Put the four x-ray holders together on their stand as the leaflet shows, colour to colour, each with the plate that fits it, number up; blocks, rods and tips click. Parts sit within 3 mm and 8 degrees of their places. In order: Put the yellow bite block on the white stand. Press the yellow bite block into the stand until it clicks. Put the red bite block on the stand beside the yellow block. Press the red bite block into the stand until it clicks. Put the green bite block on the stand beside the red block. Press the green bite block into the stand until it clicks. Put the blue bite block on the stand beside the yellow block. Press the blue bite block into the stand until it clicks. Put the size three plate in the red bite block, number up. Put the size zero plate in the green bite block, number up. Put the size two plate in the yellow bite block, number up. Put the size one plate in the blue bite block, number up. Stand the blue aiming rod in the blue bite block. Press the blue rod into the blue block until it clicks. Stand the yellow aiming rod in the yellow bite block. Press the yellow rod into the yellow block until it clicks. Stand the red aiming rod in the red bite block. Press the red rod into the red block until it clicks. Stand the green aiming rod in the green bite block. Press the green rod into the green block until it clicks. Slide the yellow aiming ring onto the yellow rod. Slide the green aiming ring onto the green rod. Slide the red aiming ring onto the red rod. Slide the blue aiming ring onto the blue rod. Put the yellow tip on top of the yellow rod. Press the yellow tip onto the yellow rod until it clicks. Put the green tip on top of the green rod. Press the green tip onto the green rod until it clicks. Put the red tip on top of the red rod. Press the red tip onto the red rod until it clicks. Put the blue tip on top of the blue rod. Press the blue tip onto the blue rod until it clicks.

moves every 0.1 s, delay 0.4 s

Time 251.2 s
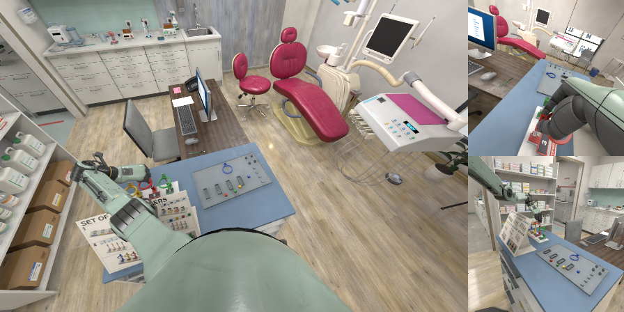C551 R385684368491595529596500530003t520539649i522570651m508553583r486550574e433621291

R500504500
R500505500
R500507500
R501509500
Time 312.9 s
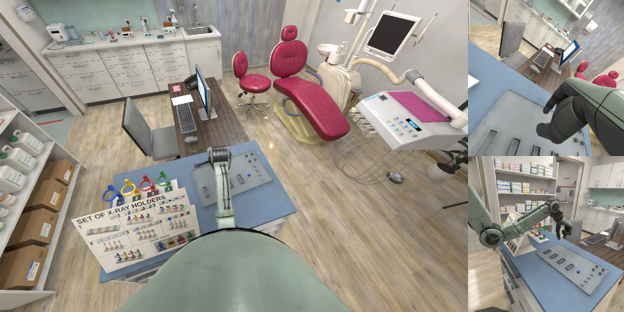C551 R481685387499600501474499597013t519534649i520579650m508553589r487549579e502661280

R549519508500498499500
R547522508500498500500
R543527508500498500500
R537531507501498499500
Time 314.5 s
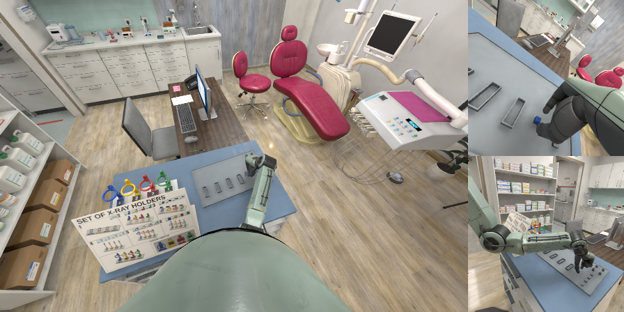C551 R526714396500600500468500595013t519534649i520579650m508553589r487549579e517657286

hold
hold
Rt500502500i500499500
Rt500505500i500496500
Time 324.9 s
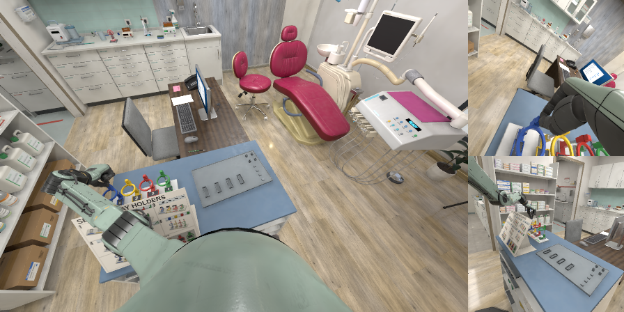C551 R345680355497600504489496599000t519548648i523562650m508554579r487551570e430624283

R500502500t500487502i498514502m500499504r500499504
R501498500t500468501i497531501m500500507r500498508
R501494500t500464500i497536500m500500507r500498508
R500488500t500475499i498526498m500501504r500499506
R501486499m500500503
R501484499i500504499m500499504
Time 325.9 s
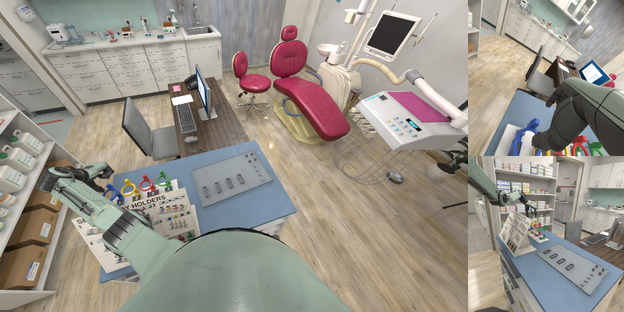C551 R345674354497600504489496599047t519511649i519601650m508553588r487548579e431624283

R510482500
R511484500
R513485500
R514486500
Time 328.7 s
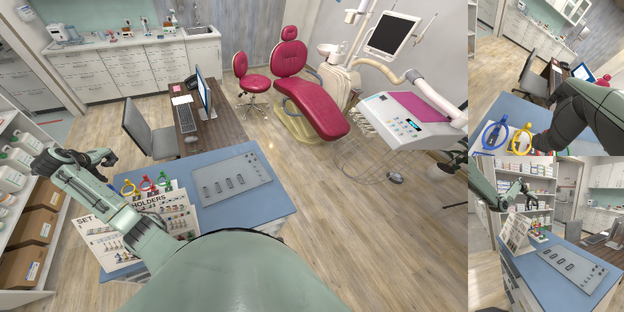C551 R364651354498600504489496599047t519511649i519601650m508552590r487548579e439633283

done
